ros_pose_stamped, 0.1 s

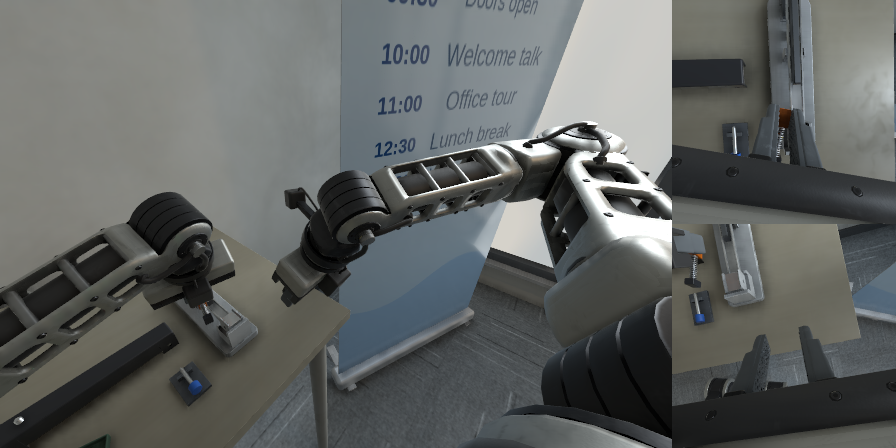R 389 -198 895, 46 11 -88, 23 -97 0, 32. L 505 -70 866, 44 -1 -90, -2 -100 0, 12. Base. Camera 110 -56 1208, 67 -53 -52, -62 -78 0
right_pose: {position: {x: 0.3886, y: -0.1976, z: 0.8946}, orientation: {x: -0.963, y: -0.113, z: -0.244, w: 0.029}}
right_gripper: {position: 0.0317}
left_pose: {position: {x: 0.5052, y: -0.0704, z: 0.8660}, orientation: {x: 0.974, y: -0.008, z: 0.226, w: 0.004}}
left_gripper: {position: 0.0122}
base: {forward: 0.0000, left: 0.0000, turn_left: 0.000}

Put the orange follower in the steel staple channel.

right_pose: {position: {x: 0.3885, y: -0.1977, z: 0.8942}, orientation: {x: -0.963, y: -0.113, z: -0.244, w: 0.030}}
left_pose: {position: {x: 0.5255, y: -0.0820, z: 0.8609}, orientation: {x: 0.972, y: 0.068, z: 0.225, w: -0.014}}
left_gripper: {position: 0.0069}
base: {forward: 0.0001, left: 0.0000, turn_left: 0.000}
